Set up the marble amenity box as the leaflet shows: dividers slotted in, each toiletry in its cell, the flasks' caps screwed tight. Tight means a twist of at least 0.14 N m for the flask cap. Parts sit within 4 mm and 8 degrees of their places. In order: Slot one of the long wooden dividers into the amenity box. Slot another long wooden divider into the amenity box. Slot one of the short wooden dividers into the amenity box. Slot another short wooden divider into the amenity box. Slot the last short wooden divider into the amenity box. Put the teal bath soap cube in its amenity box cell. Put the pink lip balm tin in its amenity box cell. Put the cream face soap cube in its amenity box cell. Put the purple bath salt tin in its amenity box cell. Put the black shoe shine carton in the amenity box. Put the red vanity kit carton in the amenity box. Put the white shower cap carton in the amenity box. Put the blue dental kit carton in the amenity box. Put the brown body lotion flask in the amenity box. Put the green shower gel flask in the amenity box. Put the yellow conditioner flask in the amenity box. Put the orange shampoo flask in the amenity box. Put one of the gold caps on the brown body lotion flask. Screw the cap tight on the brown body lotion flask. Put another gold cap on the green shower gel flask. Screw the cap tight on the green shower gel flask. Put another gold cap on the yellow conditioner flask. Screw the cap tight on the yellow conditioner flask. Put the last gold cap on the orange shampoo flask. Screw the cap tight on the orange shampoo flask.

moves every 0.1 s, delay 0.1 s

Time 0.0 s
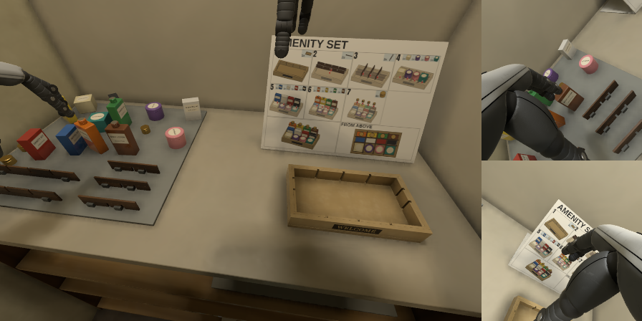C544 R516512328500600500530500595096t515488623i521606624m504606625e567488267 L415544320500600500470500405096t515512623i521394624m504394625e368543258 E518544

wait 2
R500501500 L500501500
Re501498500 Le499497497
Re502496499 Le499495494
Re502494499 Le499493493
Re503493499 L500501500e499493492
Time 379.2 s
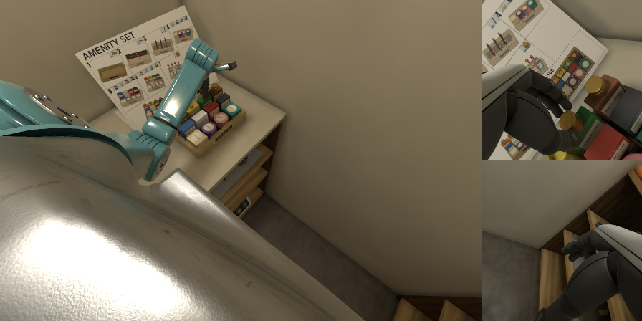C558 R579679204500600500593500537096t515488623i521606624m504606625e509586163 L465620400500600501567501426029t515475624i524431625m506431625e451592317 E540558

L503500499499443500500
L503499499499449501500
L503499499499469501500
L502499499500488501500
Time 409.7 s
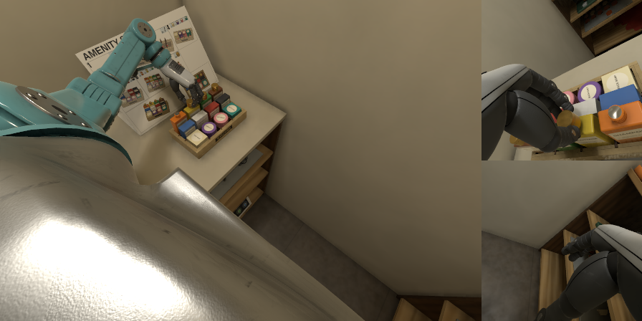C558 R579679204500600500593500537096t515488623i521606624m504606625e514585157 L456619388505600498409505541018t516470624i524437625m506437625e428567334 E540558

hold
hold
hold
L500501500500498500500t500494498i499503499m500503499
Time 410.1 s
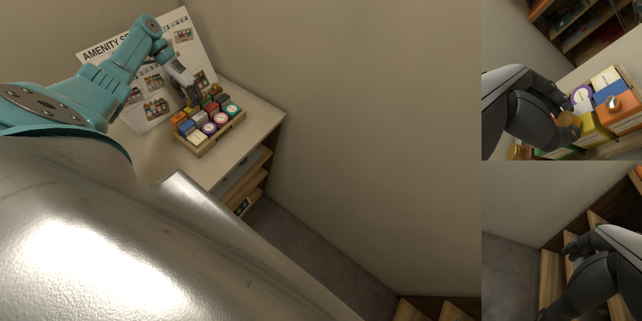C558 R579679204500600500593500537096t515488623i521606624m504606625e514585157 L456619388504600497412505547018t516470624i524437625m506437625e429567335 E540558

L500501500500493500500t500499500i500501500m500501500
L500501500500476500500t500501500i500499500m500499500
L500501500500459501500t500501500i500498500m500498500
L499500499500450501500t500502500i500497500m500497500e467527456
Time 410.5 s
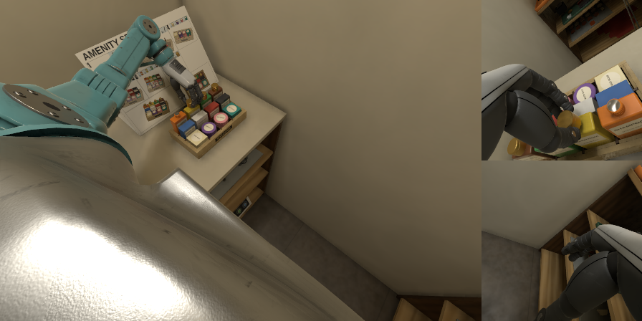C558 R579679204500600500593500537096t515488623i521606624m504606625e514585157 L456619388504600498403504526021t516472624i524436626m506436625e421572327 E540558

L499499499500448500500t501502500i500497500m500497500
L500499500500448500500
L500500500500449500500
L500500500500449500500t499500500i500498500m500499500e501525466
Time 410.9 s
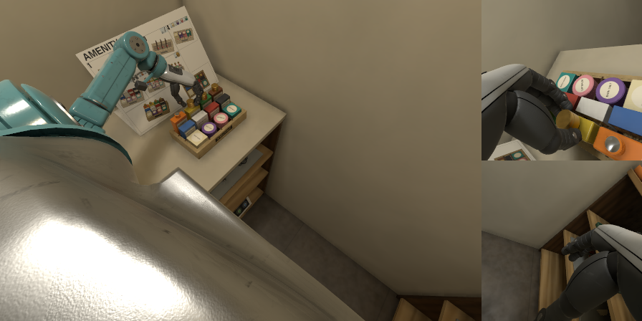C558 R579679204500600500593500537096t515488623i521606624m504606625e514585158 L456619388502600500411502454026t517474624i524433625m507432625e413582310 E540558

L500500499500448501500t499500500
L501499500500448501500t499501500e523526479
L502499500499448501500
L502500500499448500500
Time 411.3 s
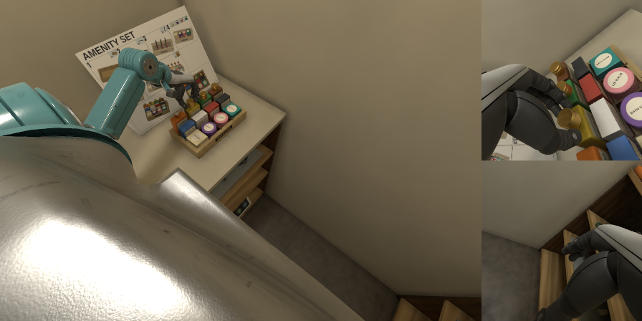C558 R579679204500600500593500537096t515488623i521606624m504606625e514585158 L456619388501600501465502406028t516475624i524431626m507432625e422592301 E540558

L501501500499448500500
L501500500499449501500
L501500500499449501500
L502500501498449501500
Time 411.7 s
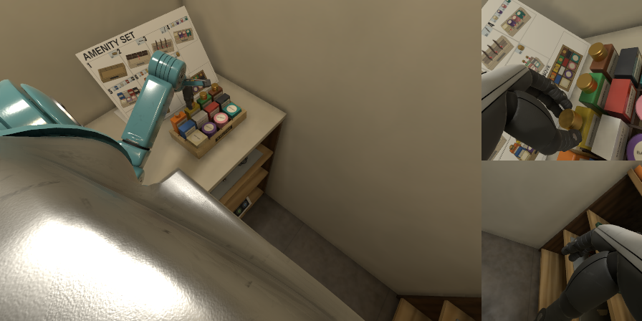C558 R579679204500600500593500537096t515488623i521606624m504606625e514585158 L456619388501600501538501407029t516475624i524431626m507432625e440598303 E540558

L502501500498452500500
L502500500499469501500
L502500499499488501500
hold
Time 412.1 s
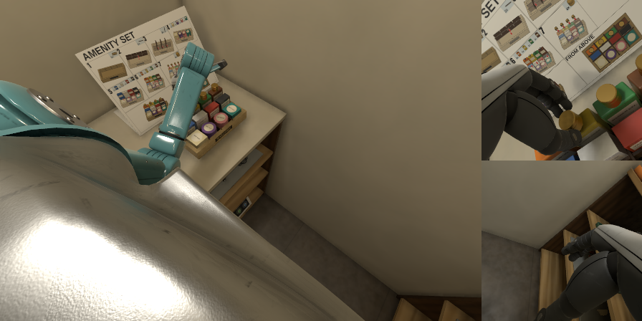C558 R579679204500600500593500537096t515488623i521606624m504606625e514585157 L456619388500600500581500441029t516475624i524431626m507432625e453597308 E540558

hold
hold
hold
L501500501500502500500t499498500i500503500m500503500
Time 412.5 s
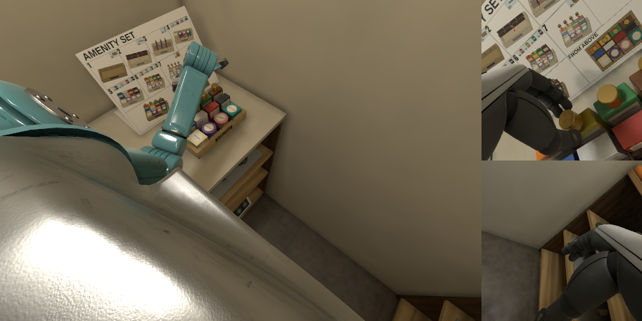C558 R579679204500600500593500537096t515488623i521606624m504606625e514585157 L456619388500600500581500441029t516475624i524431626m507432625e453597309 E540558

L501500501500505500500t499496500i500506500m500505500
L501500501500510500500t500496500m500505500
L501500500500518500500t500496500i500505500m500504500
L500500500500533500500i499503499m500502499
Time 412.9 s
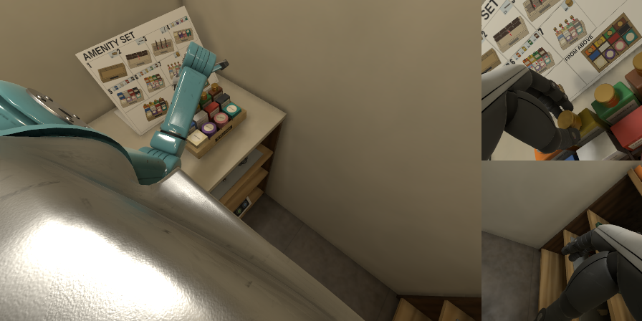C558 R579679204500600500593500537096t515488623i521606624m504606625e514585157 L457619388500600500574500433021t515472624i524436626m507436625e450598307 E540558

L500501500500547499500t501487496i499507497m500505497e454500484
L499501500500555499500t502477492i498510496m499509496
L499500500500557499500t502475491i498511496m499510496
L500500500500557499500i498513496m499511496
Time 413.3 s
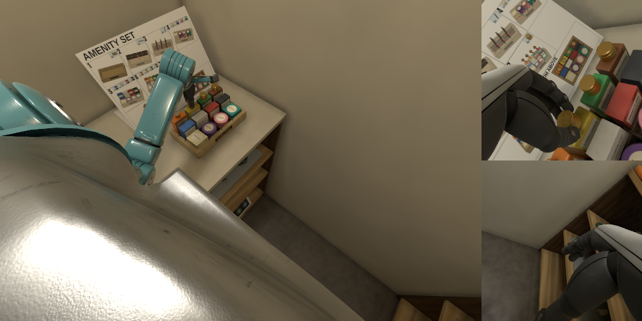C558 R579679204500600500593500537096t515488623i521606624m504606625e514585157 L457619388500600499516499401017t516470624i524437625m506437624e430596302 E540558

L500500500500556499500
L499500500500556499500
L499500500500556499500e475472522
L499500501499557499500
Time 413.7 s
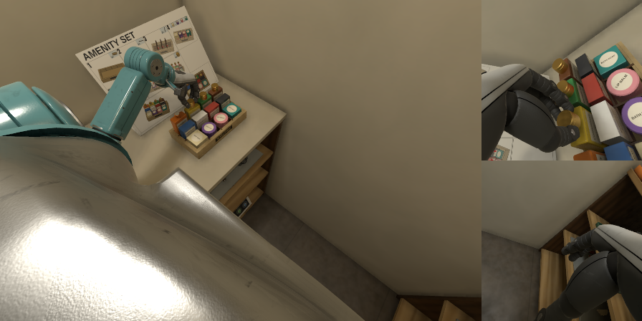C558 R579679204500600500593500537096t515488623i521606624m504606625e514585158 L456619388499600500440499420017t516470624i524438625m505438625e415585307 E540558

L500500501499557499500e500473537
L499500501500556499500
L500500501500556499500
L500500501500557499500
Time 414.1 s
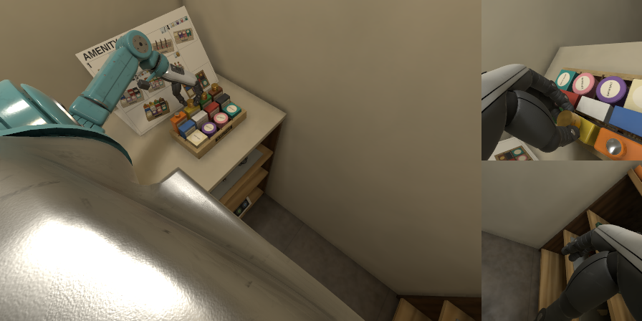C558 R579679204500600500593500537096t515488623i521606624m504606625e514585158 L456619388500600500401500488017t516470624i524438625m505438625e418574323 E540558

L500500501500553500500
L500499501500534500500t500477492
hold
hold
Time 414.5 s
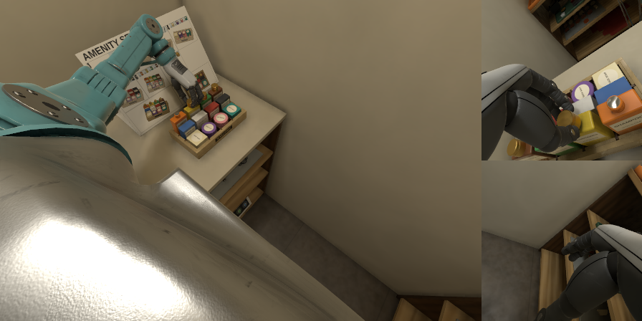C558 R579679204500600500593500537096t515488623i521606624m504606625e514585157 L456619388501600500412501547017t515470624i524438625m505438625e428566334 E540558

hold
Lt501478492i498511496m501510496
Lt500489497i499506498m500505498
L500500500500497500500t500499500i500501500m499500500
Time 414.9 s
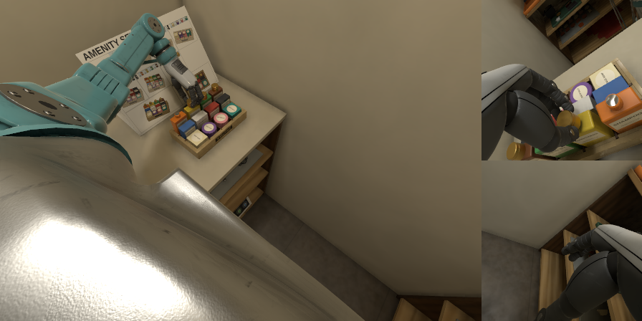C558 R579679204500600500593500537096t515488623i521606624m504606625e514585157 L456619388500600500412500547017t515470624i524438625m506438625e428567335 E540558

L500500500500485500500t500501500i500499500m499499500
L500500500500467501500t500501500i500498500m500499500
L499500500500454501500t500501500i500498500m500498500e468523463
L499500500500449500500t500502500i500497500m500498500
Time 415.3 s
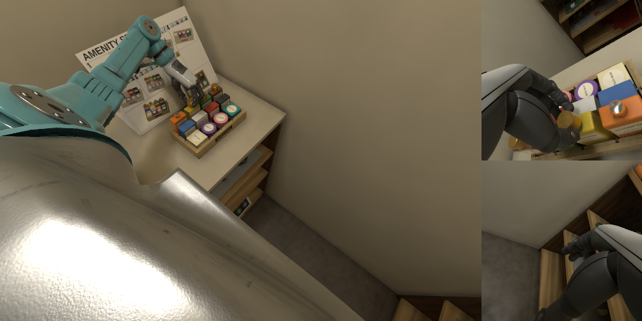C558 R579679204500600500593500537096t515488623i521606624m504606625e514585157 L456619388499600499402499517022t514472624i525436625m505436625e419572326 E540558

L500500500500448499500t501503500i500497500m500497500
L501500499500448499500
L500500499500449500500t500501500e493522465
L500500499500449500500i499499500m501499500
